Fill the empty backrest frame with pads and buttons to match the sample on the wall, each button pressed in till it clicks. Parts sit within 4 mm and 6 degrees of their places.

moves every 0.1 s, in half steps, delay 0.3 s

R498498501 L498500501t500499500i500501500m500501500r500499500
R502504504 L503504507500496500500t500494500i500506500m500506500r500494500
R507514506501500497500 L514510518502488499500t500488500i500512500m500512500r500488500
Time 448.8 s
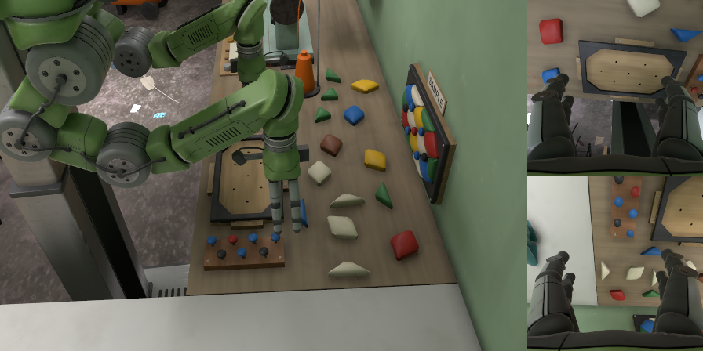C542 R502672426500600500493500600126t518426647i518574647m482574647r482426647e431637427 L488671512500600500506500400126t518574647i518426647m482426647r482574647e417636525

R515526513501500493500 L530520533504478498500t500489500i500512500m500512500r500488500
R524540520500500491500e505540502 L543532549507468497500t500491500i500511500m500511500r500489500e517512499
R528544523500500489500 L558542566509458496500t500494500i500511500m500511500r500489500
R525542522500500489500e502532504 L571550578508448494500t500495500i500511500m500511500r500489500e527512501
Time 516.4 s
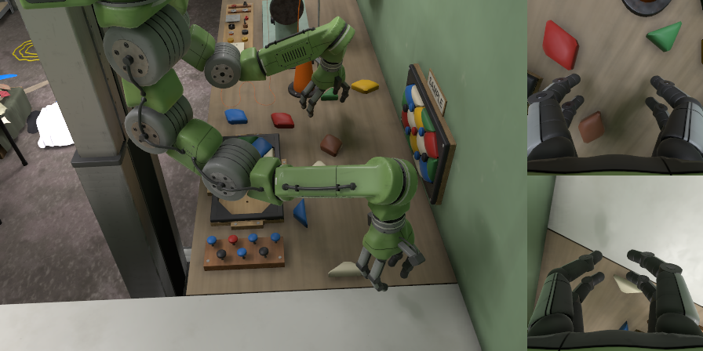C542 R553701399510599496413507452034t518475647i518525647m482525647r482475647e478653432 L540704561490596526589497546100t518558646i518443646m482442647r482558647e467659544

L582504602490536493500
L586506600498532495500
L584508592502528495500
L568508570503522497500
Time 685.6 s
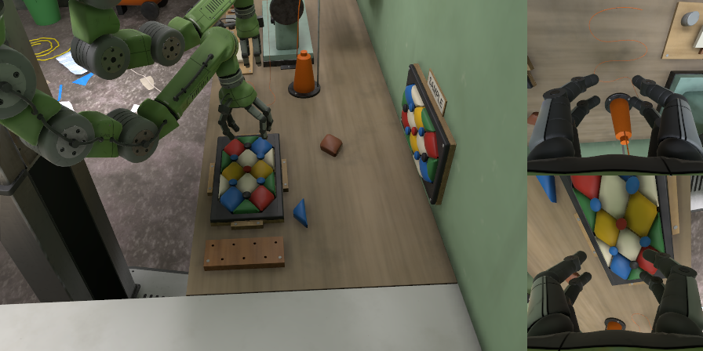C542 R483690511520598492406521526085t518449647i518550647m482550647r482450647e422649458 L486686600507599507501493600047t518531646i518469647m482469646r482531646e430639539

R498468455470442516500t500493500
R497474464475454513500t500497500
R498480475483468510500t500499500
R497486484488480507500t500501500
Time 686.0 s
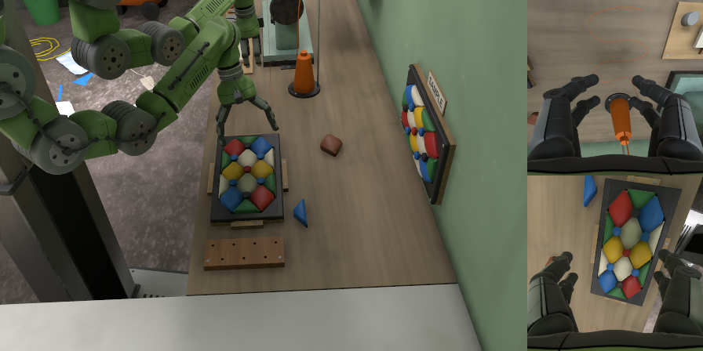C542 R483683500518596478404511473123t518431647i518570647m482570646r482430647e423643457 L486686600507599507501493600047t518531646i518469647m482469646r482531646e430639539

R498492490493488503500
hold
hold
R497498499500500500500
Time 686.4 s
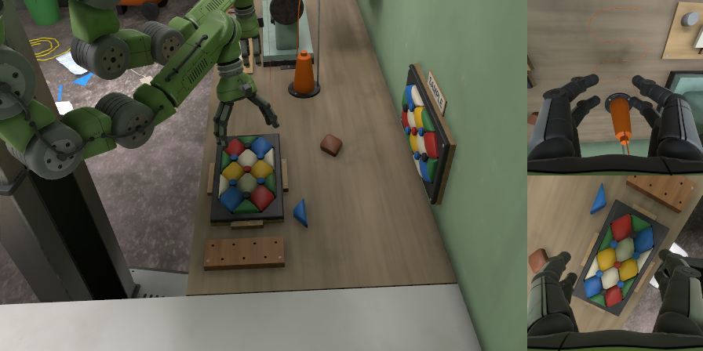C542 R483679495517594471412501452125t518429647i518570647m482571646r482429647e423638457 L486686600507599507501492600047t518531646i518469647m482469646r482531646e430639539

hold
hold
hold
hold
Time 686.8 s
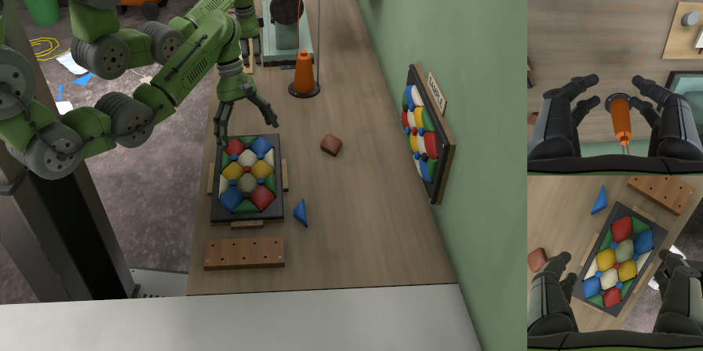C542 R483679495517594470413500451125t518429647i518570647m482571646r482429647e423638457 L486686600507599507501492600047t518531646i518469647m482469646r482531646e430639539

hold
hold
hold
hold
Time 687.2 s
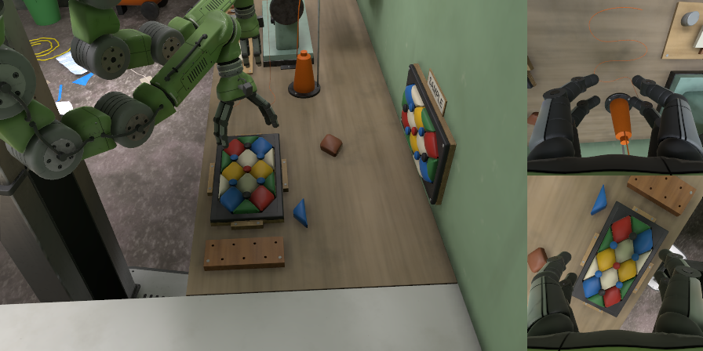C542 R483679495517594470413500451125t518429647i518570647m482571646r482429647e423638457 L486686600507599507501492600047t518531646i518469647m482469646r482531646e430639539

done
